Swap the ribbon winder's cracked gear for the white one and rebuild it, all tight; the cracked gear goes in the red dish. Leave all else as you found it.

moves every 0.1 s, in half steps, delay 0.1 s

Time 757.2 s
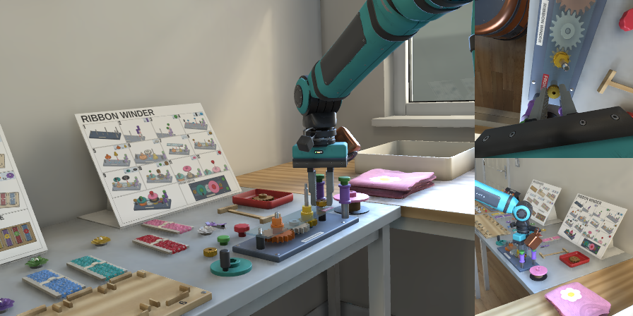C508 R541563509500600500412500547022

R501496498500632500500
R501496498500630500500
R501496498500632500500
R501496498500632500500
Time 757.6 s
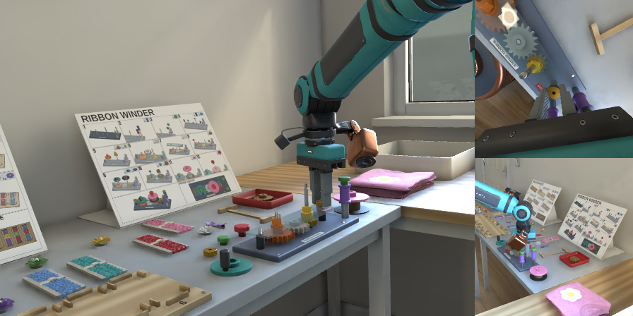C508 R541563509500600500464500593022

R501496498500632500500
R501496498500630500500
R501496498500630500500
R501496498500614500500
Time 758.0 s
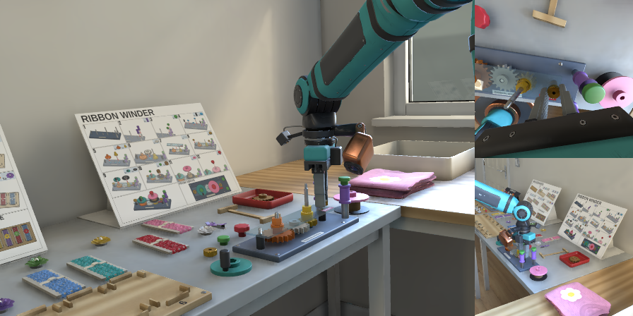C508 R541563509500600500552500586022

R501496498500586500500
R501496498500552500500
R501496498500526500513
hold
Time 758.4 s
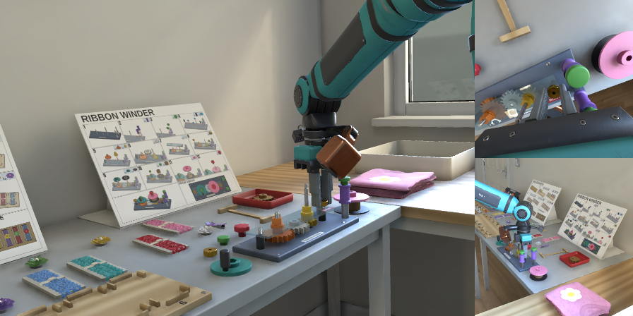C508 R541563509500600500581500559026

hold
R499498497500470500500
R499498497500426500500
R501498496500390500500
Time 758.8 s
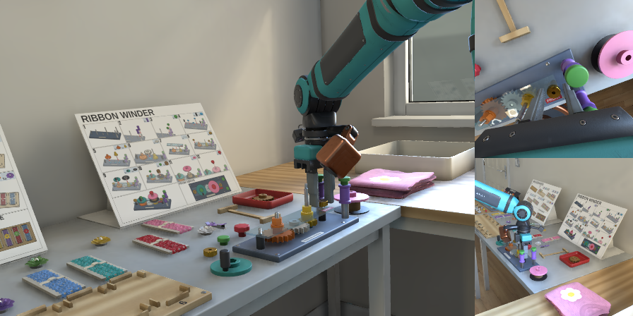C508 R541563509500600500571500570035

R501498496500374500500
R501498498502370501500
R499498497502368501500
R499498497500368500500
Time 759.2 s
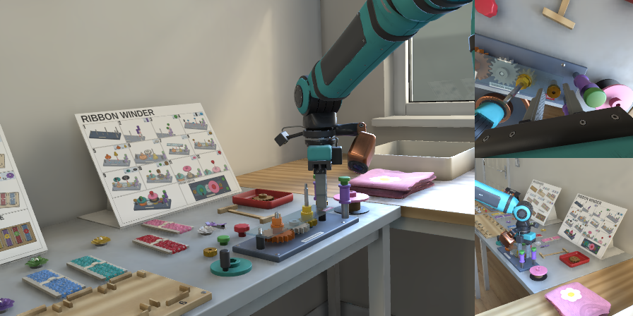C508 R541563509500600500511500599035

R501496498501368498500
R501496498501368498500
R501496498502368501500
R499498496500368500500
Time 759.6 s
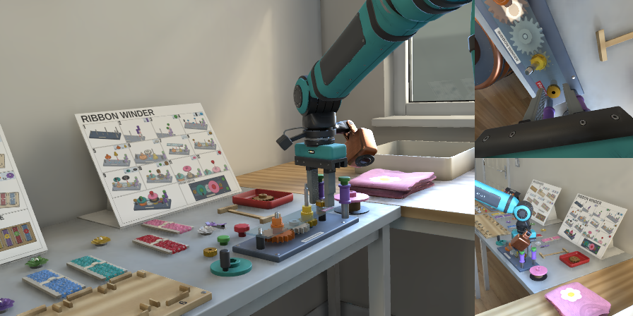C508 R541563509500600500427500569035

R501498498500368500500
R499498497500370500500
R501496498500370500500
R501496498502370501500
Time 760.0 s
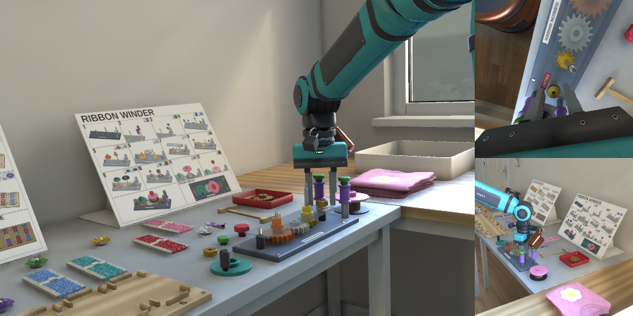C508 R541563509500600500400500505035

R501496498502368501500
R501498498500368500500
R499498497500368500500
R499498497500368500500
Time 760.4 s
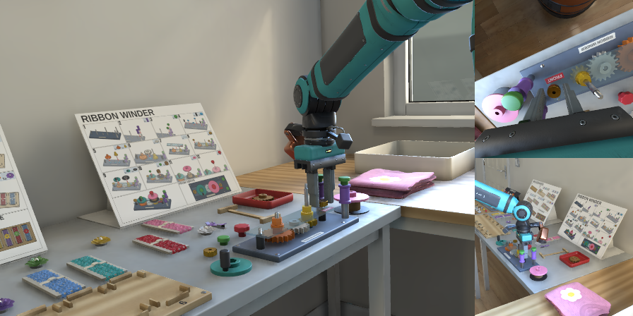C508 R541563509501600500428501430035

R501498496500368500500
R501496496500368500500
R501498498498370499500
R501496498498370499500
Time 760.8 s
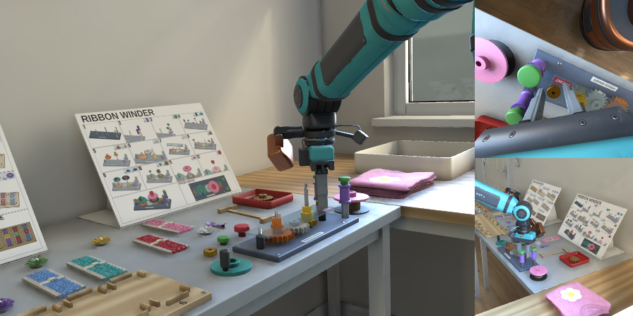C508 R541563509500600501502501400035

R501498498500370500500
R501496498500368500500
R499498497500368500500
R499498497498376499500
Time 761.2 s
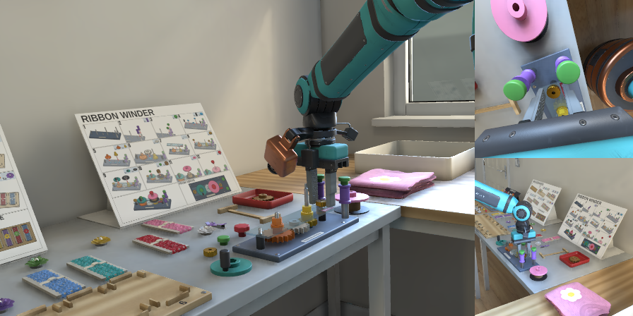C508 R541563509500600501574500432035

R499498497498402499500
R501496498500434500500
R501496498500466500500
R501498498500488500465
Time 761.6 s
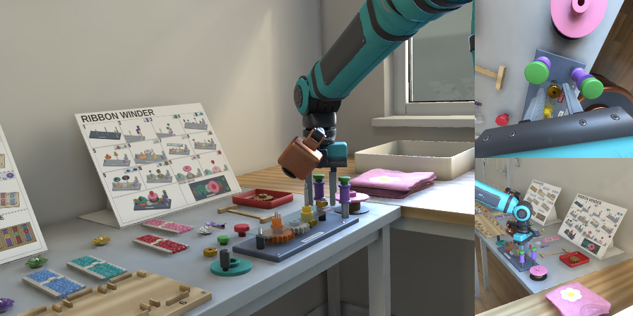C508 R541563509500600500599500483035

R501498498500498500500
hold
hold
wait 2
R501498498500546500500
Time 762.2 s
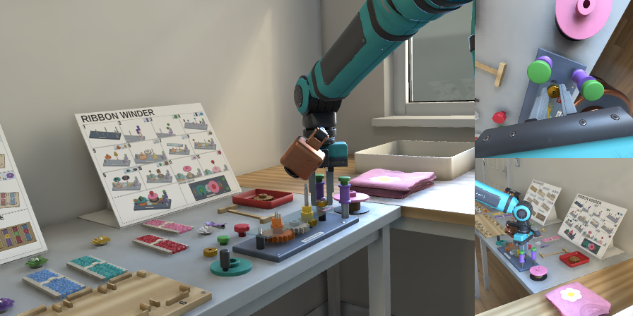C508 R541563509500600500599500486022

R501498498500590500500
R501498498500624500500
R501498498500630500500
R501498498502632501500
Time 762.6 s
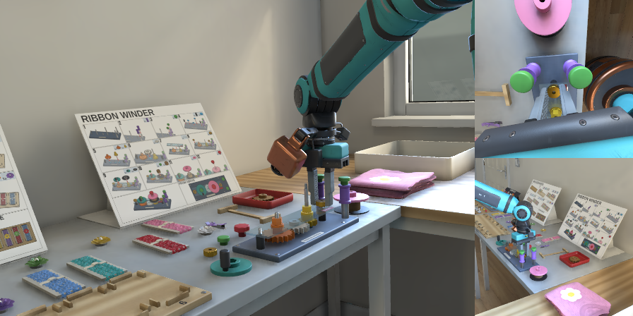C508 R541563509500600500571500430022

R501498498502632501500
R501498498500632500500
R501498498500630500500
R501498498500630500500
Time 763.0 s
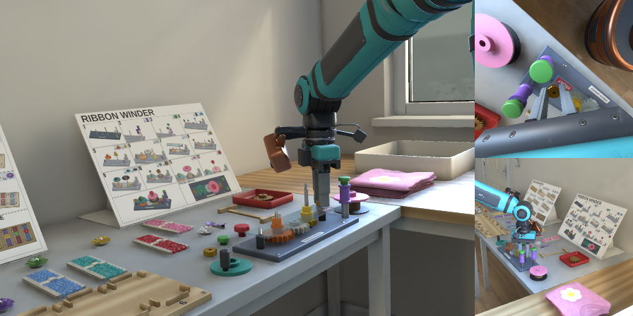C508 R541563509500600500497500400022

R501498498501630498500
R501498498501632498500
R501498498501632498500
R501498498500632500500
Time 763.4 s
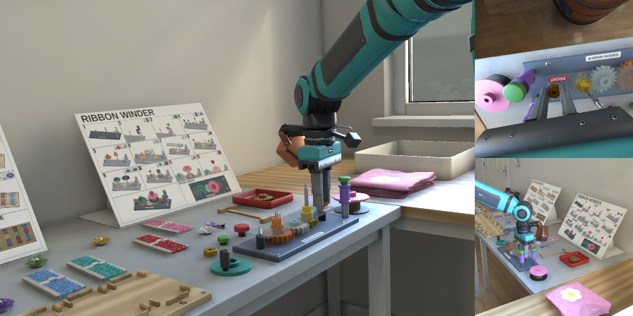C508 R541563509500600500426500433022

R501498498500632500500
R501498498500632500500
R501498498500632500500
R501498498500632500500
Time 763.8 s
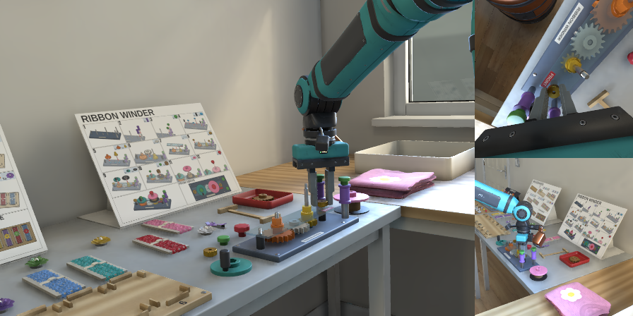C508 R541563509500600500400500498022

R501498498500632500500
R501498498500630500500
R501498498500630500500
R501498498500632500500
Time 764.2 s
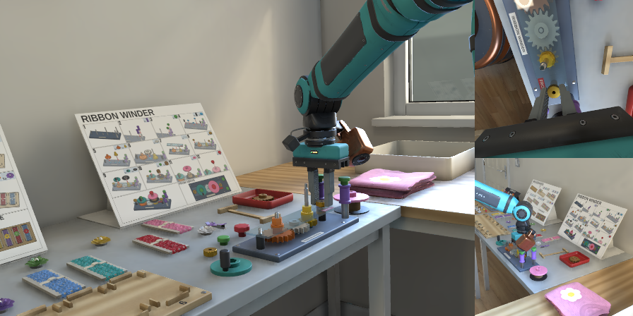C508 R541563509500600500437500578022

R501498498500632500500
R501498498500632500500
R501498498500632500500
R501498498500632500500
